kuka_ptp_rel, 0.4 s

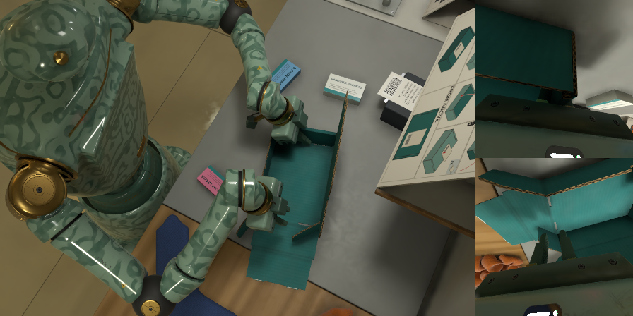R joints 69 29 -53 109 90 -125 104, 566 -125 86, 38 8 -92, 1 100 9, 22. L joints 66 27 -64 105 68 -111 99, 580 107 22, 50 0 -87, 1 100 0, 9. Torso joints 217. Base. Camera 636 -414 1161, -18 35 -92, 97 23 -10

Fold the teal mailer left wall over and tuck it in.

R: PTP_REL {A1 -1.26, A2 -2.14, A3 8.43, A4 -12.01, A5 2.85, A6 7.55, A7 -14.73}
R: GRIP(0.4)
L: PTP_REL {A1 -2.10, A2 6.13, A3 1.18, A4 6.12, A5 0.41, A6 -0.20, A7 0.90}
L: GRIP(0.0)
SET_torso({t1 -1.0})
